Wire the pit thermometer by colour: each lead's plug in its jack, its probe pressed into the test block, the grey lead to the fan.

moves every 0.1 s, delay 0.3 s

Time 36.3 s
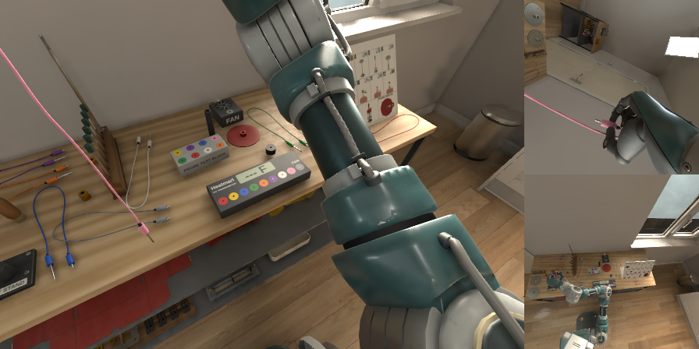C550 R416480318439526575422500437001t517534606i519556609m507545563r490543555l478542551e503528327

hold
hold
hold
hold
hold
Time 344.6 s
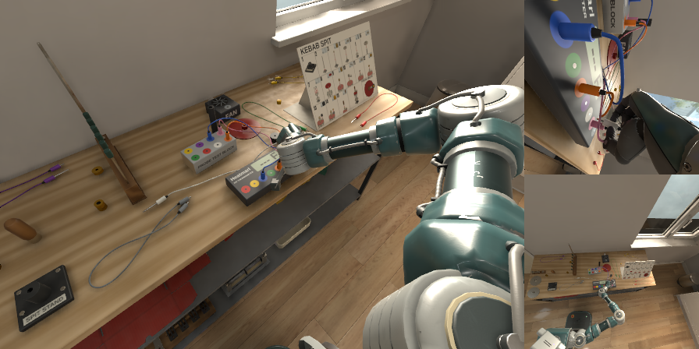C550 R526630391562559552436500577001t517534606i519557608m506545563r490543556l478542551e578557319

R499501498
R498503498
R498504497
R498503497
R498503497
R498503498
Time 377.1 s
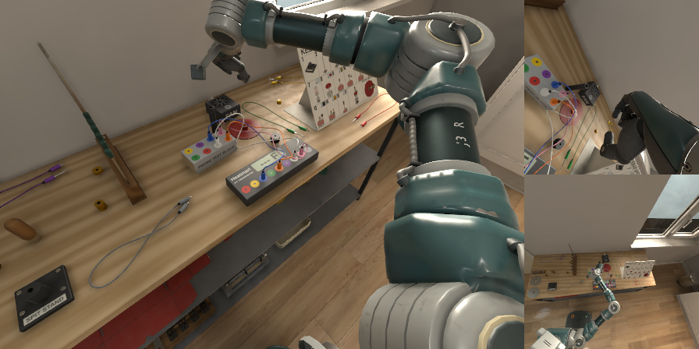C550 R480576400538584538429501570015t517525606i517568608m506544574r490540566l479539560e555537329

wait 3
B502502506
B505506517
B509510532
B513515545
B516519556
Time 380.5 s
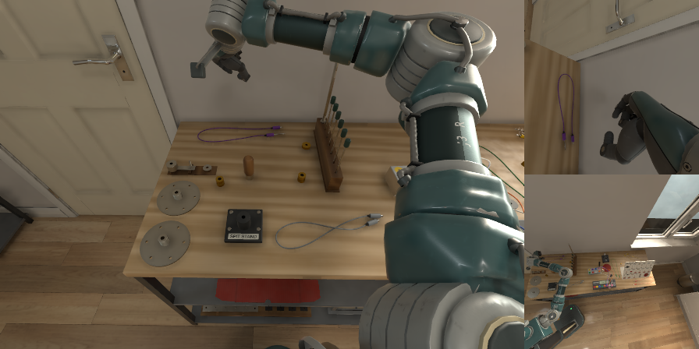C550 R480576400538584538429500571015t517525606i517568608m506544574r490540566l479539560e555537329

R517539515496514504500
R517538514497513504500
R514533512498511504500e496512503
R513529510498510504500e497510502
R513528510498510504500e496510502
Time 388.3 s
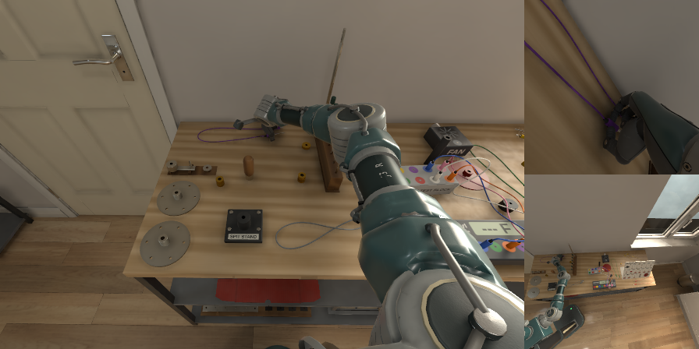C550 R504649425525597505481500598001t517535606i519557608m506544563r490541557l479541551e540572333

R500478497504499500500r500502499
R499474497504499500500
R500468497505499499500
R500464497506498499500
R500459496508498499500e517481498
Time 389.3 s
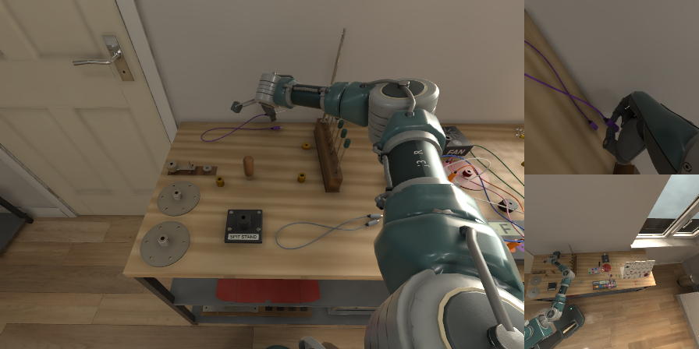C550 R504622424527594523477483596001t518534606i519557607m506545563r490543556l478542551e554560331

R500449495512498500500e514485494
R501460496509498500500i501493496
R500468497508499500500
R501470497508499500500
R500469496508499500500
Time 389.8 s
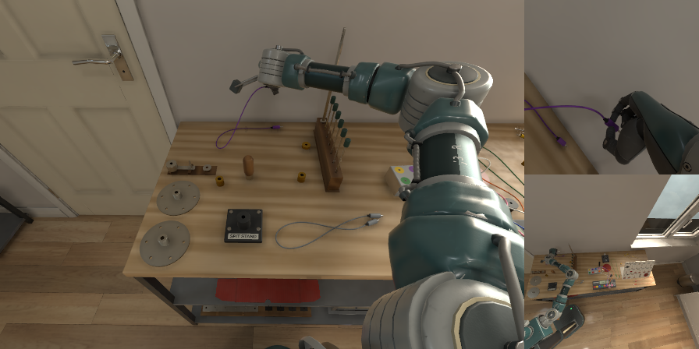C550 R505595423525586543473463589001t518534606i520557607m506545563r490543556l478542551e564551327

R501468496507499500500
R501469496507499500500
R501469497508499500500
R501470497508499501500e507495496
R501469497507499501500e506492496
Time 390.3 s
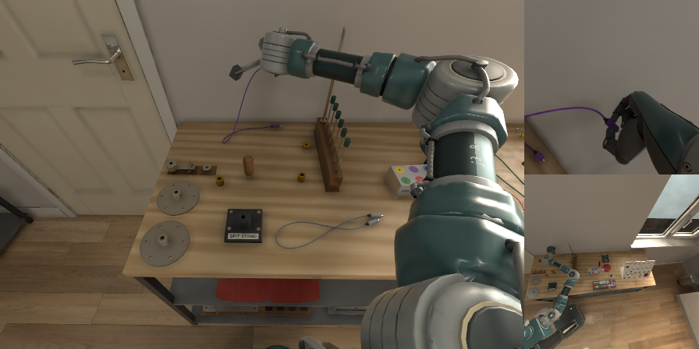C550 R505579423524580555471452583001t518534606i519557607m506545563r490543556l478542551e568549325

R502469497507499501500
R502470497507499500500
R502469497507499501500
R503469497507500501500
R503469498507500501500
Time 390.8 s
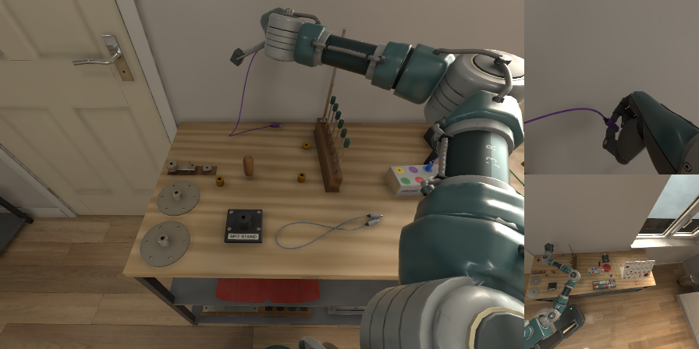C550 R506564422522573565470442576001t518534606i519557607m506545563r490543556l478542551e571546323

R503469498507500501500
R503469498506499501500
R504469498506499501500e503492497
R504469498506499501500
R504469498506500501500
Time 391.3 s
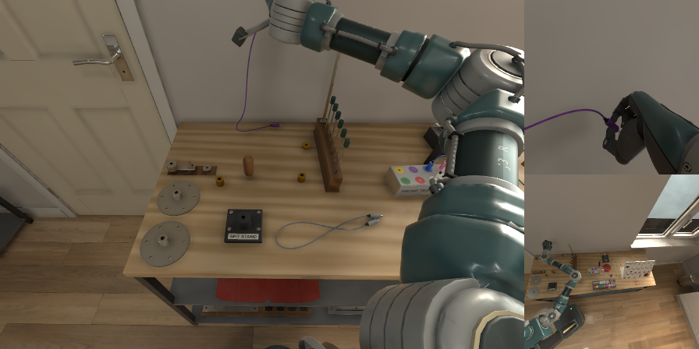C550 R508549422521565573471433568001t518534606i519557607m506545563r490543556l478542551e573545322

R505461498507500502500
R507449498509500502500
R509442496510499502500
R510441494509499502500e501488497
R510442492507500503500e500484496
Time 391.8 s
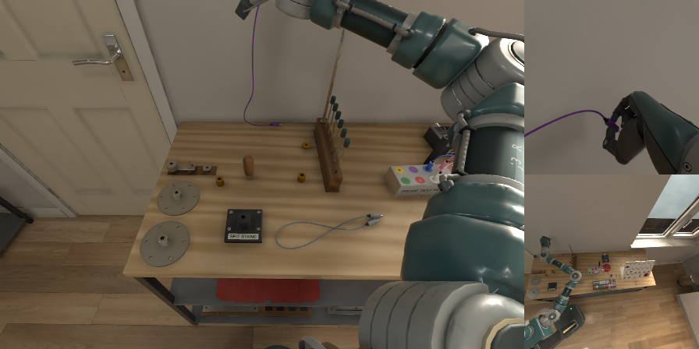C550 R510531422519557580472425560001t518534606i519557607m506545563r490543556l478542551e574541320

R509443489506500502500
R508446486504499501500
R508449482503497500500
R506453477501496500500
R504457472499495499500
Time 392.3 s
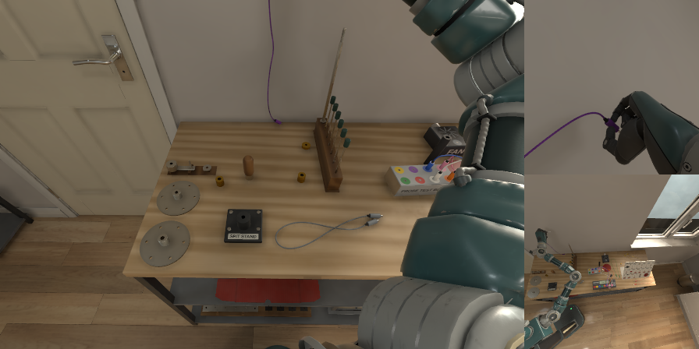C550 R515502419517547587474417549001t518534606i519557607m506545563r490543556l478542551e575535319

R502462467496493497500
R500466463494491496500e506483489
R499471458493489494500
R496475453492487493500i502492495
R494482450490485491500
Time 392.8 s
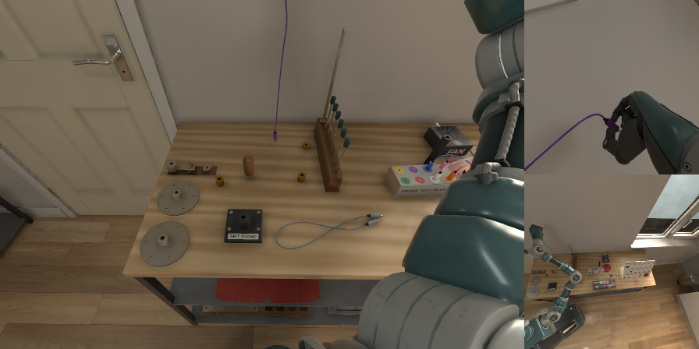C550 R517479405509549587466420549001t518534606i519557607m506545563r490543556l478542551e576527315

R491486448489484489500t501507497i502491494
R489491445488483487500t501509496i502489493
R487495444488481486500t501510496i502488493
R485500443488480484500t501512495i501487492
R484504443489479483500t502513494i500486491e496485493
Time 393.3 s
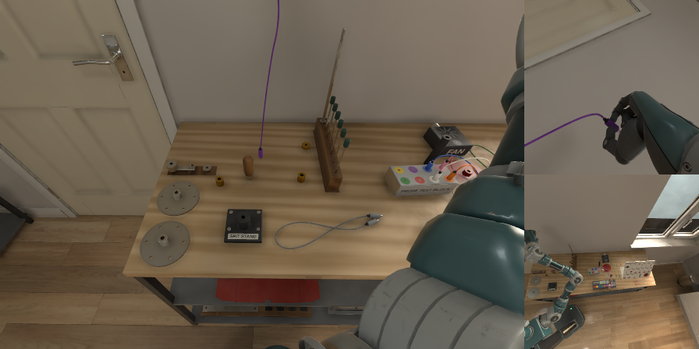C550 R514472383499561579444434550001t518534606i519557607m506545563r490543556l478542551e577521311

R483506444490480482500e495485494
R484507447492481483500i502486490e493486496
R484507452494482484500e492488498
R485508457495484485500e492489498
R486507462496486486500e492490498
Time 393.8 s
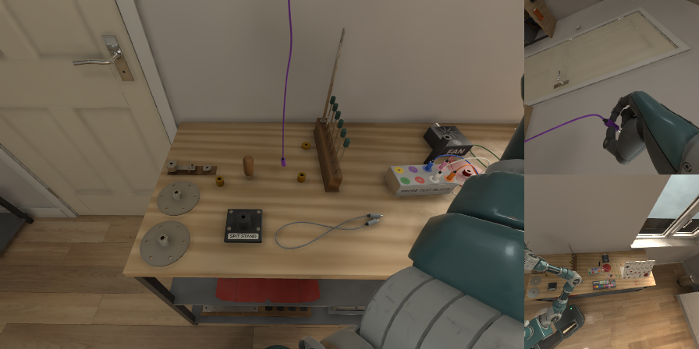C550 R505474353495577564412466533001t517535606i520556608m506545563r490543556l478542551e574512308

R487507465497488488500
R488507469498489490500
R490506473498490491500t502510495i502489492
R492505479499492492500t502508496i501490493
R493504483499494494500t501505499i501494496
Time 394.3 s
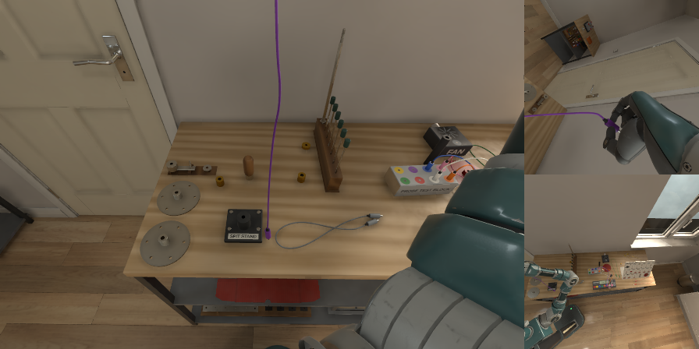C550 R499478336498581559402487514001t517535606i519556607m506545563r490543556l478542551e571508307

R494503486500496496500
R496502489500497497500
hold
R499500497
R499499498
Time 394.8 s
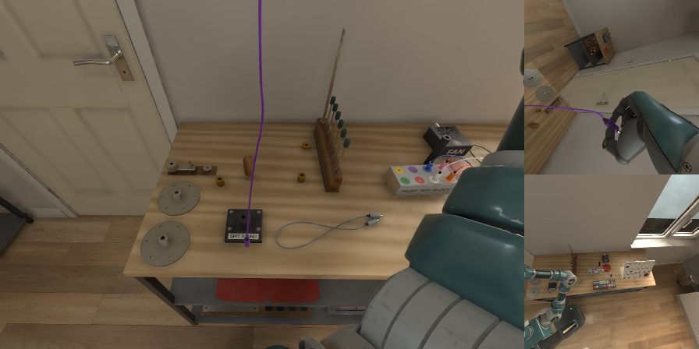C550 R496481327500582558400498503002t518534607i519556607m506545563r490543556l478542551e568505307

hold
hold
hold
hold
R500500498
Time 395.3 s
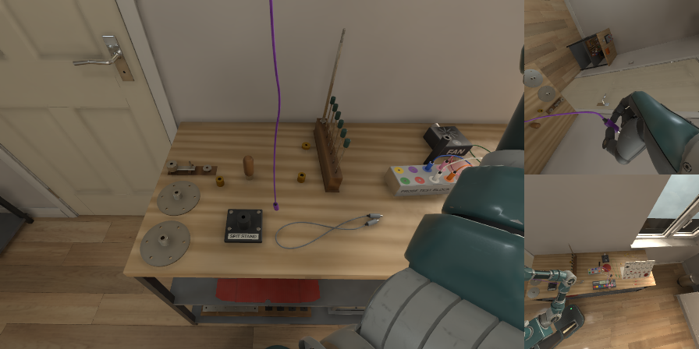C550 R496481327501582558400499502002t518534607i519556607m506545563r490543556l478542551e567505307

hold
hold
hold
hold
hold
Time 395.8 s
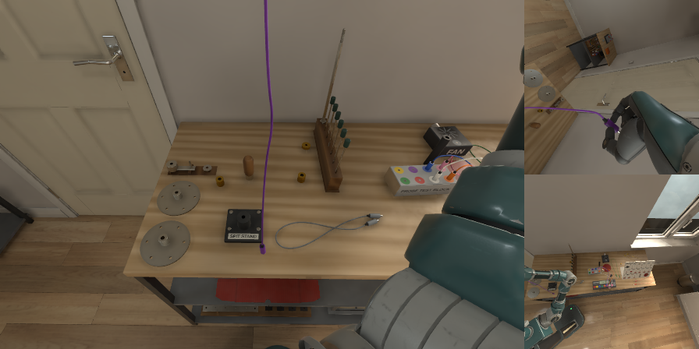C550 R496481327501582558400499502002t518534607i519556607m506545563r490543556l478542551e567505307

hold
hold
hold
hold
hold
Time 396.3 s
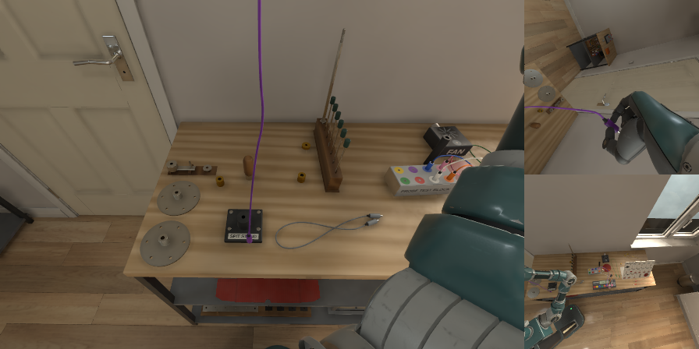C550 R496481327501582558400499502002t518534607i519556607m506545563r490543556l478542551e567505307

hold
hold
hold
hold
hold
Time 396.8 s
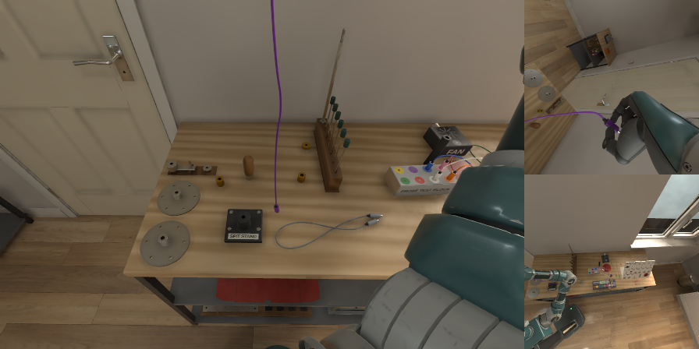C550 R496481327501582558400499502002t518534607i519556607m506545563r490543556l478542551e567505307

hold
hold
hold
hold
hold
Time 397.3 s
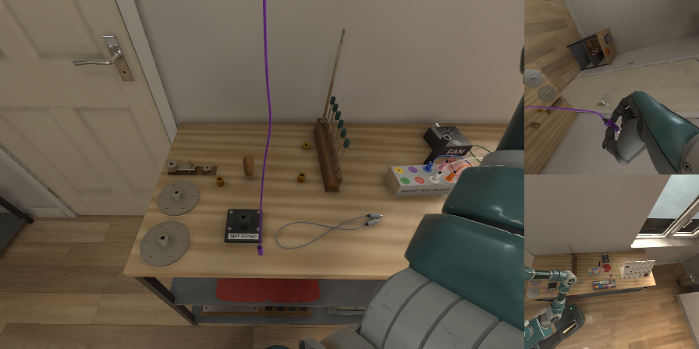C550 R496481327501582558400499502002t518534607i519556607m506545563r490543556l478542551e567505307

hold
hold
hold
hold
hold
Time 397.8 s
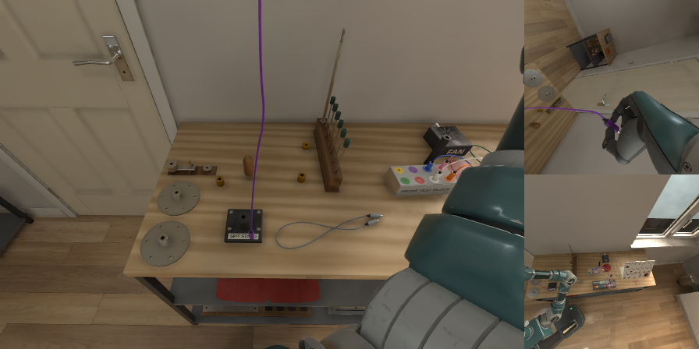C550 R496481327501582558400499502002t518534607i519556607m506545563r490543556l478542551e567505307

hold
Rt500506497
hold
hold
hold
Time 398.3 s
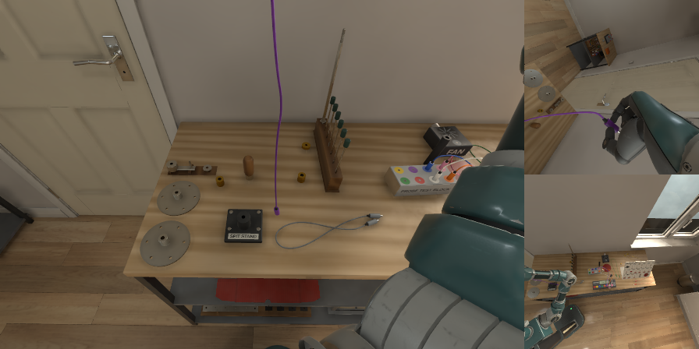C550 R496481327501582558400499502002t518534607i519556607m506545563r490543556l478542551e567505307

hold
hold
hold
hold
hold
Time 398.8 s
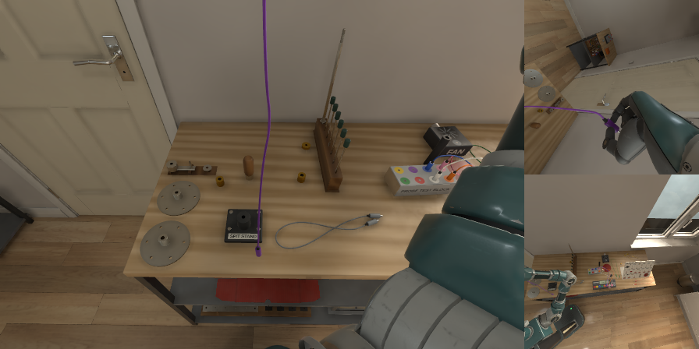C550 R496481327501582558400499502002t518534607i519556607m506545563r490543556l478542551e567505307

hold
hold
hold
hold
hold
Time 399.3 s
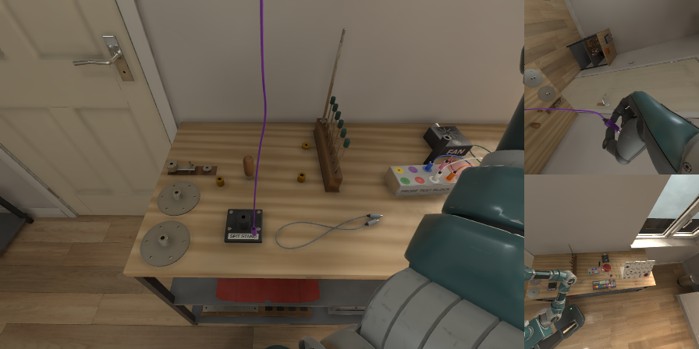C550 R496481327501582558400499502002t518534607i519556607m506545563r490543556l478542551e567505307

hold
hold
hold
hold
hold
